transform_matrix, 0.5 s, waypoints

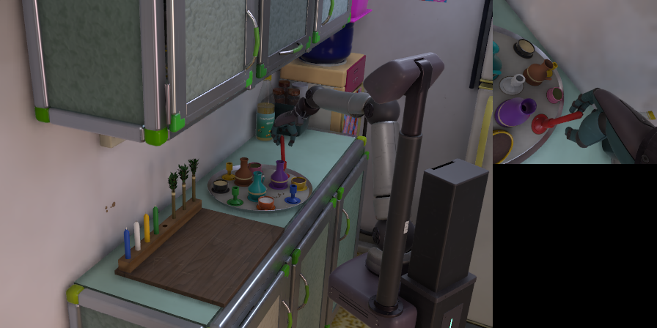R 686 -123 140, 16 -22 -96, 86 50 3, 28, tips 15 26 124, 24 69 125, 6 69 125, -10 41 64, -22 39 58. Base. Camera -867 1236 976, 72 -55 -41, -60 -80 3
matrix: -0.478 0.863 0.162 0.686 0.834 0.504 -0.223 -0.123 -0.274 0.028 -0.961 0.140; gripper: 0.028; thumb: 0.015 0.026 0.124; index: 0.024 0.069 0.125; middle: 0.006 0.069 0.125; ring: -0.010 0.041 0.064; little: -0.022 0.039 0.058
base: 0.000 0.000 0.000

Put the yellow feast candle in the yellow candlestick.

matrix: -0.478 0.863 0.161 0.684 0.834 0.504 -0.224 -0.116 -0.274 0.028 -0.961 0.174; thumb: 0.015 0.025 0.124; index: 0.024 0.069 0.126; middle: 0.006 0.068 0.125; ring: -0.010 0.042 0.064; little: -0.022 0.040 0.059
